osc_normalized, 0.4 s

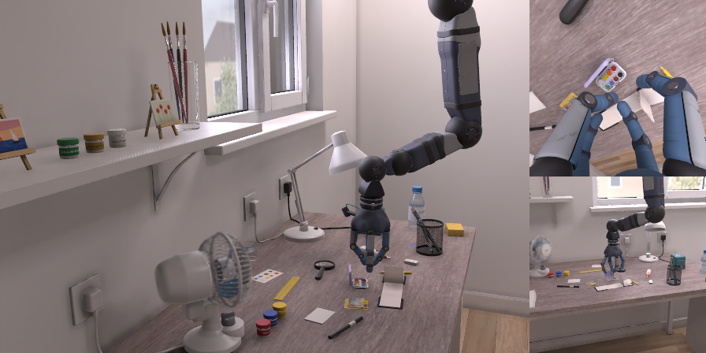R 125 166 73, 2 1 -100, -83 -55 -2, 4, tips 0 -10 147, 47 0 147, 0 10 147, -47 0 147. Base. Camera -613 1349 599, 67 -71 -20, -73 -68 -3

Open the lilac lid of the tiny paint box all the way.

[0.044, 0.025, -0.189, 0.110, -0.165, 0.007, 0.95, 0.000, 0.000, 0.000, 0.000, 0.000, 0.000, 0.000, 0.000, 0.000, 0.000, 0.000, 0.000, 0.000, 0.000, 0.000]
